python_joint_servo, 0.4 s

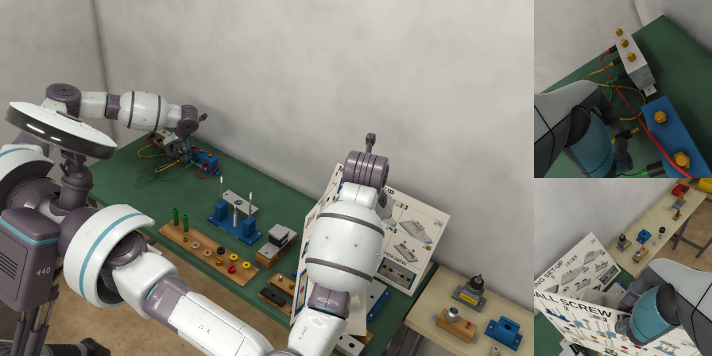R joints 126 97 -60 109 -83 100 -86, 517 -585 1284, 26 61 -75, 38 -78 -50, 0, tips 20 49 153, 29 65 153, 5 66 154. L joints 116 40 -103 84 75 -94 140, 803 284 839, -1 -23 -97, 9 -97 23, 0, tips 25 -46 131, 27 -72 134, 9 -55 79. Torso joints 422. Base. Camera -432 -896 2150, 66 40 -63, 56 -83 6
right.servo_j([2.192, 1.700, -1.041, 1.897, -1.452, 1.742, -1.508])
right.gripper.move(0.000)
right.move_thumb(0.020, 0.049, 0.153)
right.move_index(0.029, 0.065, 0.153)
right.move_middle(0.005, 0.066, 0.154)
left.servo_j([2.017, 0.704, -1.790, 1.470, 1.311, -1.648, 2.446])
left.gripper.move(0.000)
left.move_thumb(0.025, -0.046, 0.131)
left.move_index(0.027, -0.072, 0.134)
left.move_middle(0.009, -0.055, 0.079)
torso.move(0.422)
base.move(0.000, 0.000, 0.000)

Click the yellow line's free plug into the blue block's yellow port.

right.servo_j([2.193, 1.699, -1.040, 1.894, -1.449, 1.744, -1.507])
right.move_thumb(0.027, 0.093, 0.129)
right.move_index(0.029, 0.039, 0.139)
right.move_middle(0.007, 0.051, 0.145)
left.servo_j([2.014, 0.698, -1.789, 1.459, 1.307, -1.646, 2.442])
left.move_thumb(0.028, -0.064, 0.121)
left.move_index(0.031, -0.052, 0.122)
